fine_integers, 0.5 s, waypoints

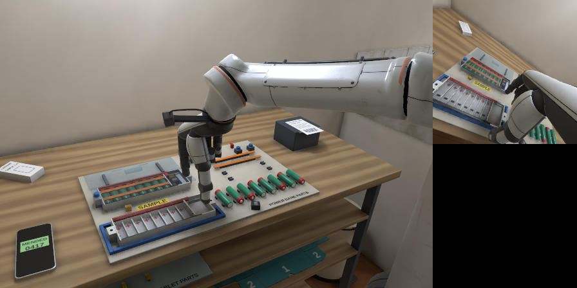R 451 252 922, -7 -1 -100, 98 16 -7, 74, tips 22 1 176, 22 132 180, 9 62 106, -14 57 93, -30 56 84. Base. Camera -213 385 1360, 86 -23 -45, -24 -97 4
45141,25219,92245,-20046,-23597,784,7414,2184,135,17647,2168,13200,17982,918,6157,10578,-1413,5720,9343,-3048,5556,8449,0,0,0

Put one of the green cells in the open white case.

45557,23657,92290,-22996,-20705,600,4537,2121,2295,17654,2117,11390,17778,921,6156,10565,-1421,5718,9352,-3016,5559,8458,20,23,-1
